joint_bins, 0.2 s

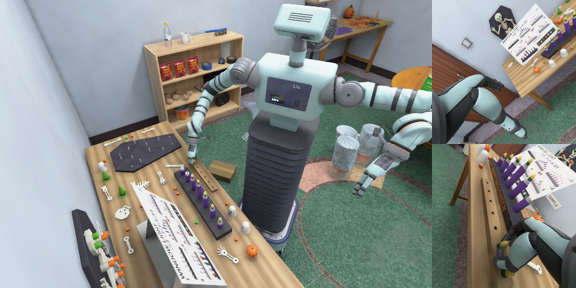R joints -23 50 -5 111 57 -45 8, 292 -388 17, 0 0 -100, 97 25 0, 5, tips 15 25 91, 16 49 92, 5 36 62. L joints 24 98 -11 118 115 -68 28, 419 350 371, 0 0 -100, -91 42 0, 81, tips 13 10 103, 18 -89 104, 3 -90 105. Torso joints 330. Base. Camera 1057 179 957, -67 -37 -65, -47 88 -2

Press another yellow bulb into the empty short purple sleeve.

128 128 128 128 128 128 128 3 128 128 128 128 127 128 128 128 128 128 128 128 128 128 128 128 255 128 128 128 128 128 128 128 128 128 128 128 128 128
